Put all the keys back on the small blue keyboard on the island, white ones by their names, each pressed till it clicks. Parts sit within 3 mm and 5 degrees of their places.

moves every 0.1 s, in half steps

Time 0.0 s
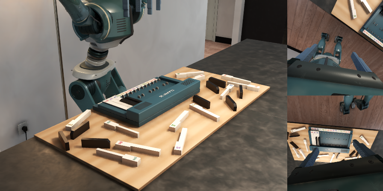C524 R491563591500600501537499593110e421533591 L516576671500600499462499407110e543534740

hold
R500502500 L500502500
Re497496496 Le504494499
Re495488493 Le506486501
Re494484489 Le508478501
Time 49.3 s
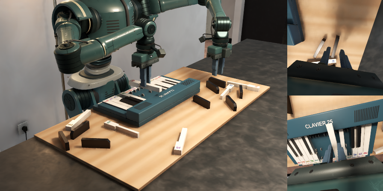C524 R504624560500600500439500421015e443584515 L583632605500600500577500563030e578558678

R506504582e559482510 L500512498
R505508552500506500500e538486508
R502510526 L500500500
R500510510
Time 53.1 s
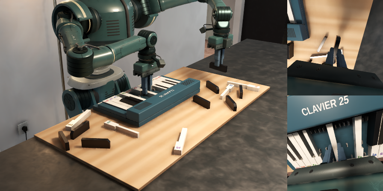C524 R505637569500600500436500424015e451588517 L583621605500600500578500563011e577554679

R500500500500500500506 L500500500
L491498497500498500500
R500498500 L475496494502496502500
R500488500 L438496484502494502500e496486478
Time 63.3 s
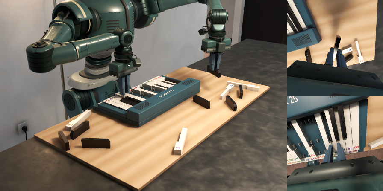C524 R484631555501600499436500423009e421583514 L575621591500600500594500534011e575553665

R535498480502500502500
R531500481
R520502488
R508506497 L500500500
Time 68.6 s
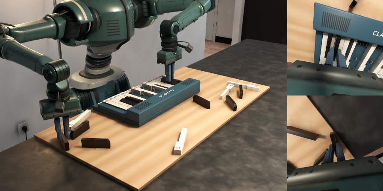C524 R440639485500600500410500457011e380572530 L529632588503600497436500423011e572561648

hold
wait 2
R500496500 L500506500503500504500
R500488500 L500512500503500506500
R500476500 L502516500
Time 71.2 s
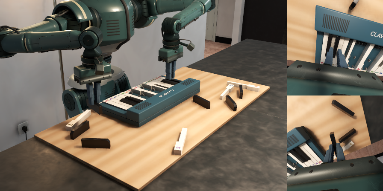C524 R464621512498600500419498441011e390574523 L530628588500600499436499423014e573560649

R592500602500480502500e592516456 L560486506500498500514
R592500602502480502500e601516459 L591496509500496500500
R590500600502482502500e614512465 L613500511500494500500
R585500593502482502500e619512474 L626502513500494500500e515504554
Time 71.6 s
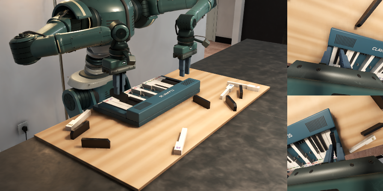C524 R482621533497600499428497430011e412577515 L548626590500600499438499422028e576560659

R577502586502484502500 L632502514502494500500
R560506565502488500500 L634500512502494500500
R538512544500492500500 L634502514502494500500
R518514521500496500500 L632500512500494500500
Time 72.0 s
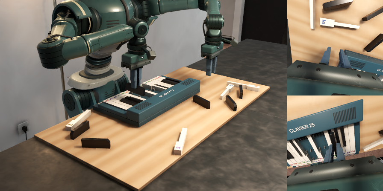C524 R495622548496600499435496424011e431580513 L576627593500600500442500419028e578562667

R507514507 L630500512500494498500
R502510500 L624510512500496498500
L611520510500496498500
L584532506500496498500
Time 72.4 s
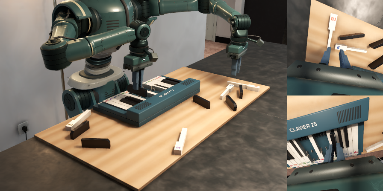C524 R496624549496600499436497424011e433581513 L602628596500600500445500417028e578566667

L555538503
L526534500
L510526498
hold
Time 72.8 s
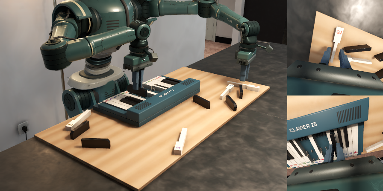C524 R496624549496600499436497424011e433581513 L610635596500600500445500416028e578570664

hold
L498500498
hold
hold
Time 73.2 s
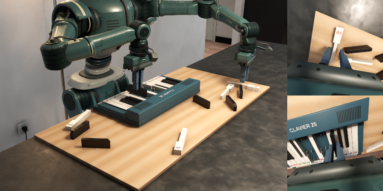C524 R496624549496600499436497424011e433581513 L610636596501600500445500416028e578570664

hold
R502506498 L498510502
R504514497 L498518502500498502500
R504520497 L498524502
R502522500500498500500 L500522500500500500500
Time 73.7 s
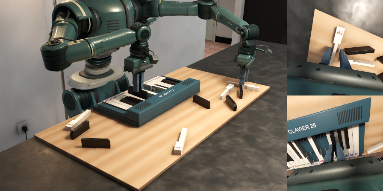C524 R496626548496600499435496424011e433582513 L609639596500600500446500416028e578572664

R500520500 L500516500
R500516500 L500510500500500500472
R500514500497500496500
R500514500495500495500
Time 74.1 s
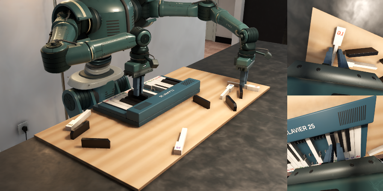C524 R497630548496600499436497423011e432583514 L609642596500600500446500416013e578573663

hold
hold
R500500502
hold
L500498500
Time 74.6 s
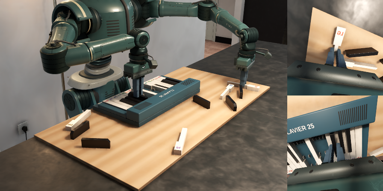C524 R496631548498600497436496423011e432584514 L609642596500600500446500416009e578573663

R500506500497500496500 L500494500
R500514500495500495500 L500488500
R500518500 L500476500
R500518500 L500464500
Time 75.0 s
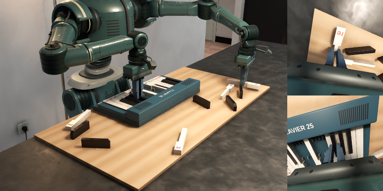C524 R497633549500600495436496423011e431585514 L609638596500600500446500416009e578572664

R500520498 L500454498e499470504
R500520498 L500450498
L500448498
L502456498
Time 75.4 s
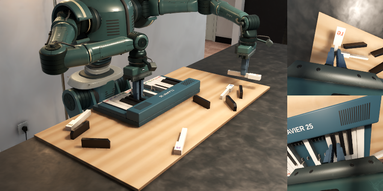C524 R497634548500600495436497423011e431585514 L609627596500600500446500416009e578566664

R500512500 L502466500
R500506500 L502478500
L500488498
hold
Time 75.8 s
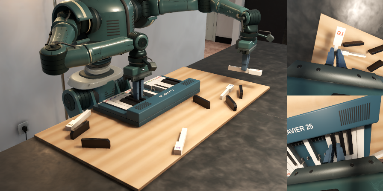C524 R497634548500600495436496423011e431585514 L609623596500600500446500416009e578564664

hold
hold
R500504500500500500510 L494502499500494500500
R500502500500500500503 L483502495500486500500
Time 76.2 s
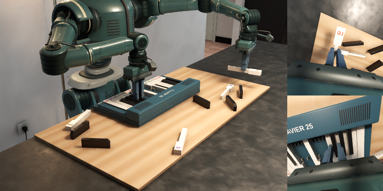C524 R497634549501600496436497423018e431585514 L608624596500600500449500414009e578564665

R500500500 L455500487500464500500
R500498498 L427498478500444498500
R500488500 L404500470502426498500
R500480500 L389500468500412500500
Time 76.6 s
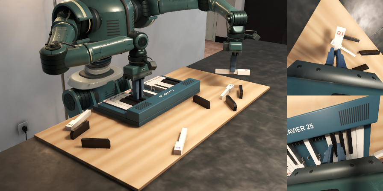C524 R497632549500600495436496423014e431585514 L592623591501600500490500401009e577562665

R500474498 L381500465500406500500e492480477
R497468494 L378500464500402500500e489478469
R490472479500496500500 L374500463500400500500e485476458
R481486461500490500516 L376500464498400498500e482478454
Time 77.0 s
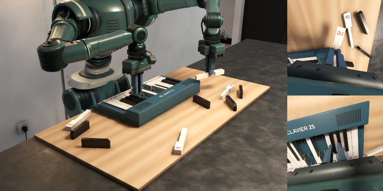C524 R495627546500600495438496422014e430582513 L566623583500600500556500417009e575558658

R471494436502484502500 L374500464498400498500e477478445
R459498414502478502500 L376500462498400500500e469478436
R450500397502474500500 L376500462500398500500
R444502388502472500500 L372500461500396500500
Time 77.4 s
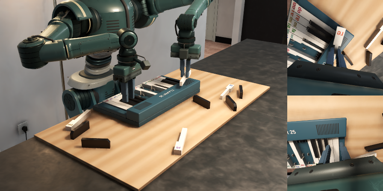C524 R487627527501600497451498413030e415580514 L540624576500600500597500475009e569553645

R444500386502470502500 L370498461498396498500
R444500384500470502500 L370500461498394498500
R444500384500470502500 L374500463498398500500e426472425
R444500384500470500500 L382500463498404500500e421476430
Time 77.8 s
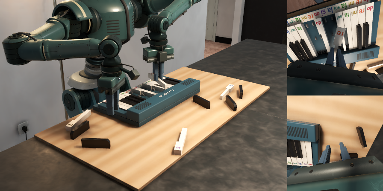C524 R475626503500600499471499404030e402578518 L512623568501600500588500547009e555548629

R447502389502470500500 L402500470498420500500
R450506399500472502500 L430506479498442500500
R462514417500478502500 L460510489498464500500
R474524444500484500500 L483512495500484500500
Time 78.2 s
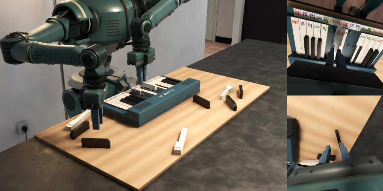C524 R466629483500600501488501401030e400577519 L499625564501600499565500576009e544546620

R484528468500490500500 L496510499
R494524487
R500516498
hold
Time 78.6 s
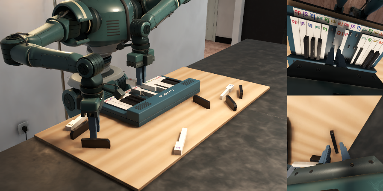C524 R465633480500600501491501400030e400578519 L499626564501600499565500576009e543546619

hold
R500500500
L500500500500498500500
hold
hold
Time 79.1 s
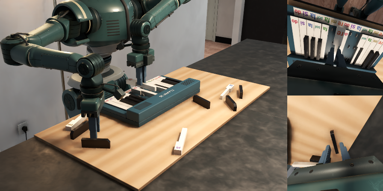C524 R465633480500600500491500400030e400578519 L499626564501600499564500577009e543546619

R502512502 L504510497498500500500
R502522502 L505520495498500502500
R502526502 L506524497
R502522500498500500500 L504520499
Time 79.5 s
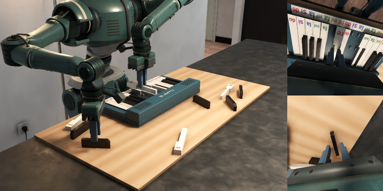C524 R466636480500600500491501400030e400579519 L500629563500600499564501577009e544548619

R500516500 L500518500
R500510500500500500470 L498516500
L500516500
L500514500
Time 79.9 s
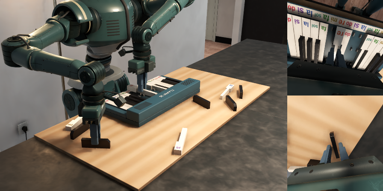C524 R466639480500600500491500400020e400580519 L500633563500600499564501577009e544550618

L500508500
hold
hold
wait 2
R500494500 L500508500
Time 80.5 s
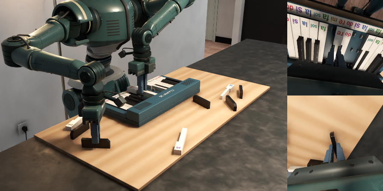C524 R466639480500600500491500400011e400580519 L500634563500600499564501577009e544550618

R500488500 L502514500
R500476500 L500516500
R500464500 L500518500
R502454500 L500520502
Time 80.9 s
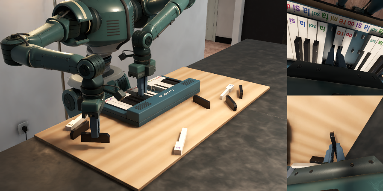C524 R465633481500600500491500400011e400579519 L500637563499600499564501577009e544552617

R502450500e502484498 L500518502
R502450500 L500516502
R500456498
R500468498 L500510502
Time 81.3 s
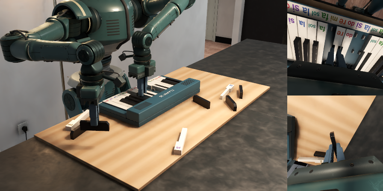C524 R465623481500600500491500400011e400576518 L500637563499600498564502577009e544552617

R502478498 L500506500
R502490500
hold
hold
L500504500500500500510
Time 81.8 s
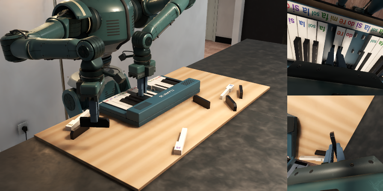C524 R466621481500600500491500400011e401576518 L500637563499600499564501577009e544552617

R500500500 L500502500500500500506
R503500506500494500500
R509498515500486500500 L500496502
R520500537500468498500 L500486500
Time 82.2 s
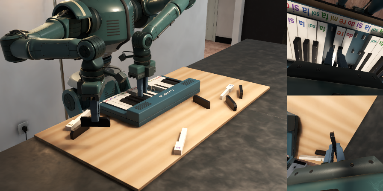C524 R466621482500600500495500400011e401576518 L500637563499600499564501577015e544552617

R533500561500446498500 L500476500
R545500586500424500500 L502464500
R554500602500410500500 L506456501500502500500
R559500612500402498500 L523462504500510500500
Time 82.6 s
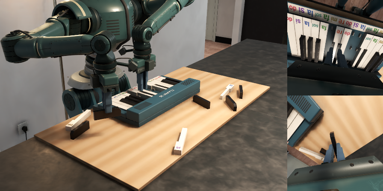C524 R475621499501600499545499411011e402576518 L500630563500600498564501577015e545548619

R559500612500402498500 L544476511500520500513
R559500612500400500500e544502484 L576488516502534500500
R560500614498400500500 L603496521502548500500
R559500612498400498500 L620500524500556500500
